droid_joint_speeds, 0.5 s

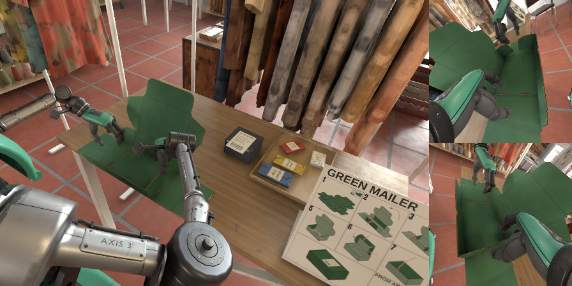R joints 45 56 -62 104 79 -45 -12, 456 -135 103, -7 12 -99, 64 76 5, 50, tips 15 15 124, 23 79 126, 6 79 125, -10 40 66, -22 39 59. L joints 17 21 -13 90 65 -73 -51, 470 115 66, -3 -23 -97, -46 87 -20, 57, tips 15 -11 124, 23 -83 125, 6 -83 125, -10 -41 66, -21 -39 60. Torso joints 343. Base. Camera 26 -529 714, 68 32 -66, 49 -87 7

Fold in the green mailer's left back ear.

[0.09, -0.43, -0.17, -0.10, -0.58, -0.13, 0.23, 0.49, 0.000, 0.000, 0.000, 0.000, 0.000, 0.000, 0.000, 0.000, 0.000, 0.000, 0.000, 0.000, 0.000, 0.000, 0.000, -0.08, 0.04, 0.33, -0.18, 0.29, -0.03, 0.24, 0.45, 0.000, -0.001, -0.001, 0.000, 0.003, 0.000, 0.000, 0.003, 0.000, 0.001, 0.002, 0.001, 0.000, 0.000, 0.000, 0.000, 0.000, 0.000, 0.000]
